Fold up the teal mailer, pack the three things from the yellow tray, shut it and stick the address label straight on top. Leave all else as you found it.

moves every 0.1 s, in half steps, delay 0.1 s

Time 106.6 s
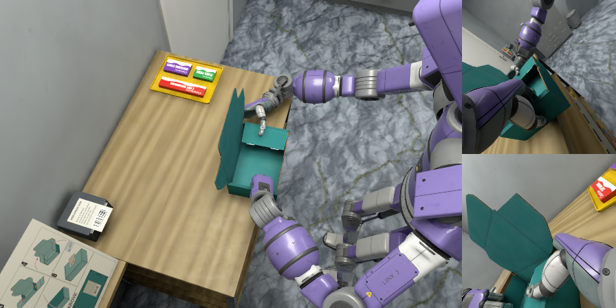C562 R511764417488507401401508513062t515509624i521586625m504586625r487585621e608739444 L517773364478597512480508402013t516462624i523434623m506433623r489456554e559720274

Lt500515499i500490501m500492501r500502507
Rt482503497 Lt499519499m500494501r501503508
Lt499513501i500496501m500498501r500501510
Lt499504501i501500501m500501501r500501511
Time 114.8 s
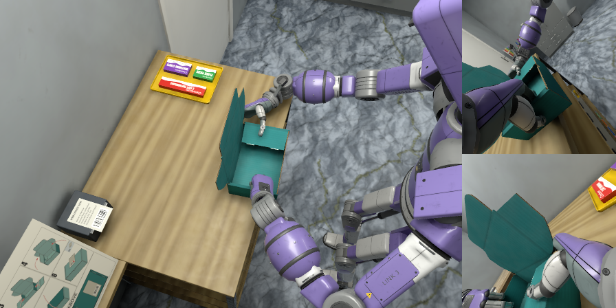C562 R510764417488507401401508512064t514506624i521585626m504585625r487585621e609740445 L516773364473595514480508402005t517460622i523440624m506440623r490456556e559719273

Ri500501500
Rt484502497
Rt484503497 L497502501500500500500
hold
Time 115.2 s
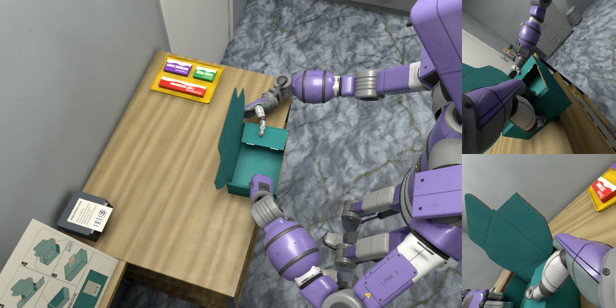C562 R510764417488507401401508513064t514506624i521585626m504585625r487585621e609740444 L515773364473595514480508402004t516460623i523441623m507440623r490456556e559719273

hold
Rt484503498 Lt501482493
L497502501500500500500
hold
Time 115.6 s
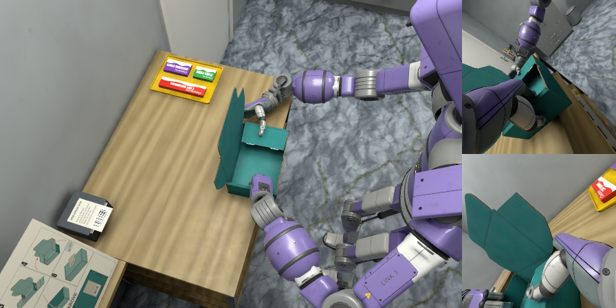C562 R511764417488507401401508513063t515507624i521585626m504585625r487585621e609740444 L515773364473595513479508402004t517459623i523440624m507439624r490457556e559719273

Rt485503498
L499502502
Lt501485493i499506498m499507497
Rt485503498 L499520502500498496500t500494498i500502500m500503499
L502538501499498488500t500501500i500499500m500499500
Rt485503498 L503544499
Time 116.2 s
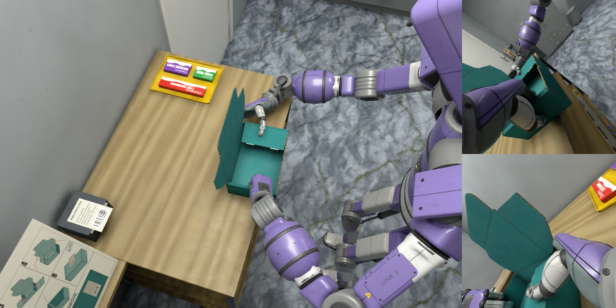C562 R511764417488507401401508513062t515509624i521586626m504586625r487585621e609739444 L515773365475596514480510402008t516463624i523440624m507439624r490457554e559719274

Rt485502498i500499500 Lt500500499i500497500m500497500
R501524498 Lt501499499i500497500m500497500
Rm499499500 L502542495495500491500t500502499i500495500m500495500r500500503
Rt484501498 Lt500512500i500490501m500491501r500499506
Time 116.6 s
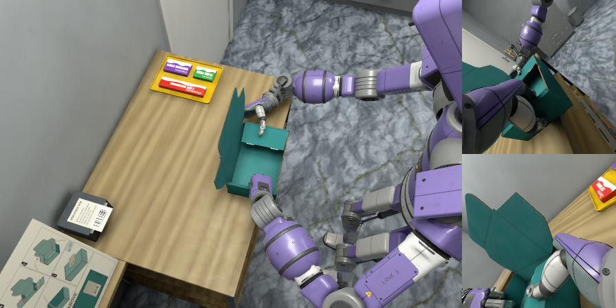C562 R511764417488507401401508512061t516509624i521586626m504586626r487585621e608739444 L515773365474595515480510402016t516466623i523435624m507434624r490457553e559720274

Lt499515500i501491501m500493501r500503510
Lt499511501i501495501m500497501r500502514
Ri500498500m501500500 Lt499504501i500500501m500499501r500502515
L503540497487498494500t500500501r500500515
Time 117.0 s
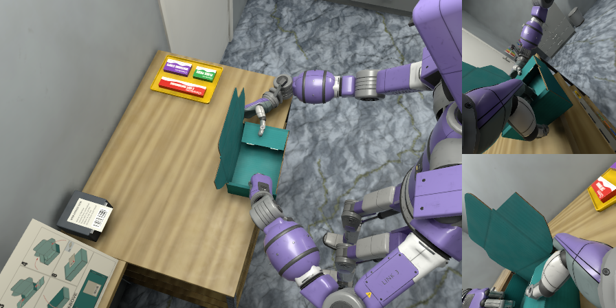C562 R511764417488507401401508512061t516509625i521586626m504586626r487585621e608739444 L515773365474595515481511402035t515479624i523429625m507429625r490461559e559720274

L505536502481496498500
Rt483501498 L506534507476494500500t500499500r500498513
L508530508475494502500r500498513
R503522499t483501497i499499499 L508526508477494503500r499497513
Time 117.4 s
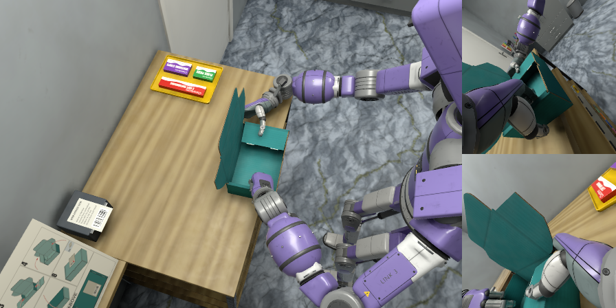C562 R511764417488507401401508512062t516508625i521585626m504586626r487585621e608739444 L516773366469595504485500401034t515478625i523429626m507428625r491462563e558720275

Rt482502497 L506522507477494503500i501499500r499496513
L506518507476494505500r499495512
R504520500 L506514507477494507500
Ri500500501 L500508504479494508500r500496509
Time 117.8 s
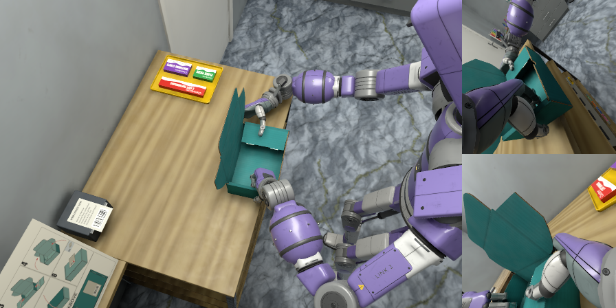C562 R511764417488507401401508512063t516507624i520584625m504586626r487585621e609740444 L517775366464593489490485402034t515478624i524428626m507428625r489458575e556721280

Ri501501501 L501492507483494510500r501502495
Rt482503498 L501494507489496506500r501503490
Lr500503491
Lr500501495
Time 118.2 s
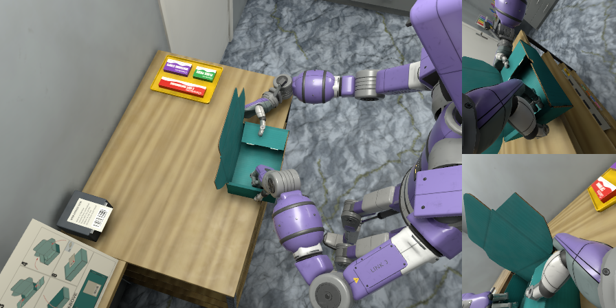C562 R511764417488507401401508513063t515507625i521585626m504586626r487585621e609740444 L516773367460590481493476403034t515478624i524428626m507428625r490460567e554722283

Rt482504497
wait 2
L499506502
L501506503
hold
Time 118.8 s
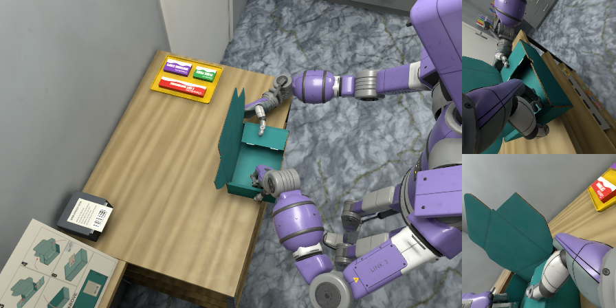C562 R511764417488507401401508513062t515508624i521585626m504586626r487585621e609740444 L517773367460590481493477403034t515478624i524428626m507428625r490460566e554722283

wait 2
Rt482504498 L496504498t500495500i500505500m500505500
L496502498i500506500
L495502496t500495500i500506500m500505500
L495500496t500495500i500506500m500505500
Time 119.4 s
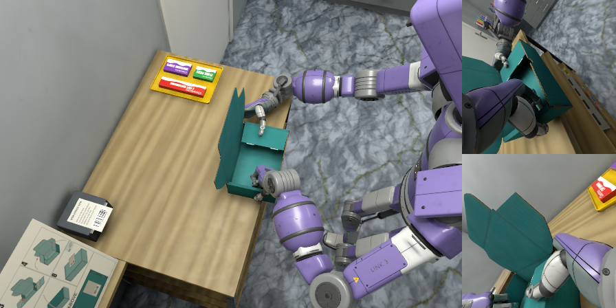C562 R511764417488507401401508513063t515508625i521585626m504586626r487585621e609740444 L517773367460590481493477403025t515474624i524433626m507433625r490460566e554722283

Rt482504497 Lt500496500i500506500m500505500
L496500498t500496500i499506500m500505500
L496502498t500496500i499506500m500505500
Lt500495500i500506500m500505500
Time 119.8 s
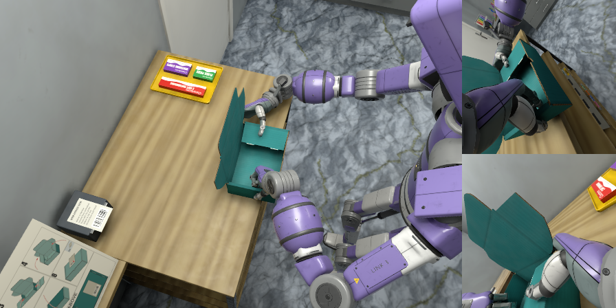C562 R511764417488507401401508513062t515508624i521585626m504586626r487585621e609740444 L516773366460590481493476403013t516468625i524441626m507440626r490460566e554721283

L498502499505504498500t499500500i500506500m500506500
L498500499512506497500i500507500m500506500
L499500497515508496500t500492497i499505498m500503498
L500500496517508497500t502477492i497510495m499508495r500500498
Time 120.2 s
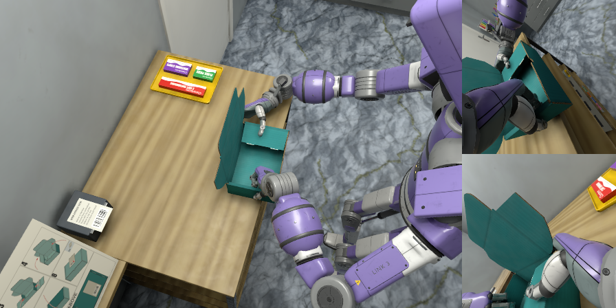C562 R511764417488507401401508513062t515508624i521585626m504586626r487585621e609740444 L516773366461591489489483402007t515468625i524447626m507445626r490460566e556721280

L500500496517508497500t504465485i496515492m498514492r500500497
L501498498514506498500t505464483i496519491m498516491r500500497
L498498499510504498500i496519491r500500497
Rt481504498 Lr500500497
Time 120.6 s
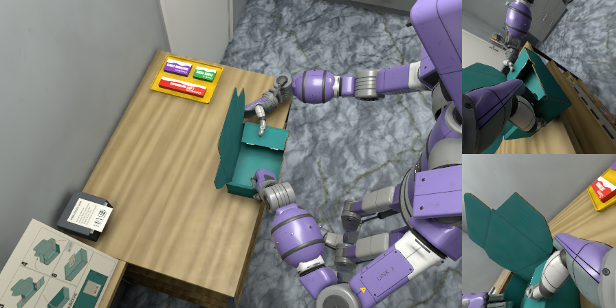C562 R511764417488507401401508513062t515508624i521585626m504586626r487585621e609740444 L516773366462592499485493401003t514464624i522446625m507445625r490460563e558720276

L499500502t506465482r500500497
Rt481505497 Lr500500497
hold
Lr500499498
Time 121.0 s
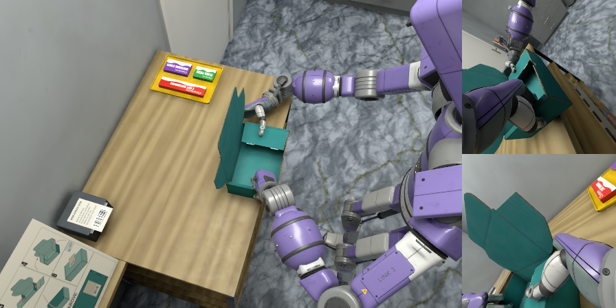C562 R511764417488507401401508513062t515508624i521585626m504586626r487585621e609740444 L516772366462593500485494401003t515464624i522447625m509446625r490460559e558720275

Lt505467484i497518491r500499498
L496502498506504492500t504470486i498516492m496514492
L495504496513506482500t504472487i497515493m496513493r499499499
L492506492517506477500t503473488i495513494m496512493
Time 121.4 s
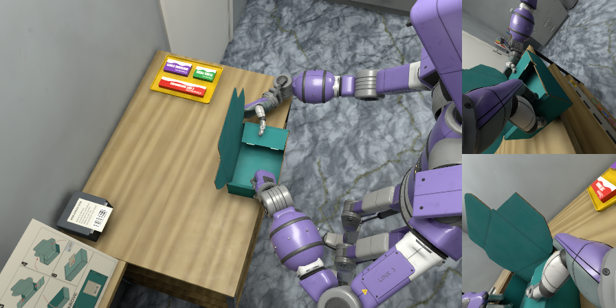C562 R511764417488507401401508513062t515508624i521585626m504586626r487585621e609740444 L516773366468595505482499402003t516464624i527447625m509446625r490458557e558719275

L492508492516506479500t502474489i494512495m496512494r500498499
L492512494511504485500t503476490i495513494
L493520497t503477491i495514494m497512494
L495526498t503478492
